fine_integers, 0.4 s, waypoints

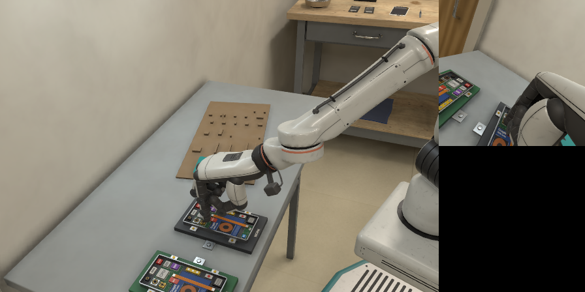R 426 473 44, 18 21 -96, 90 35 25, 0, tips 30 63 114, 25 68 177, 9 62 105, -14 57 94, -32 55 85. Base. Camera -74 927 706, 58 -58 -57, -74 -67 -5
42566,47302,4446,17175,25511,4264,0,3000,6258,11387,2464,6769,17680,902,6164,10535,-1406,5697,9383,-3153,5531,8452,0,0,0

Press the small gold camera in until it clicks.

43169,47646,4441,17055,23591,6071,0,3070,6244,11423,2456,6762,17755,904,6164,10526,-1420,5683,9405,-3158,5486,8473,1,-2,-2
